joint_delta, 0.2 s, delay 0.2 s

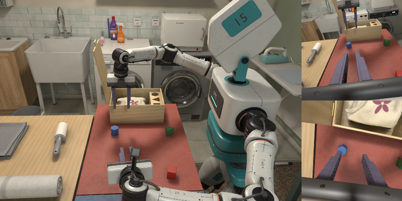R joints 109 16 -97 60 -74 97 -53, 570 -114 159, 1 0 -100, -99 -11 -1, 56. L joints 85 71 -82 79 -22 74 -82, 512 268 204, 17 -94 -31, -98 -17 0, 20. Torso joints 316. Base. Camera 446 893 773, -2 -87 -50, -100 0 3

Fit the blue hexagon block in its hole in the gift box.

R461429492388487484451500 L500500500500501500500500
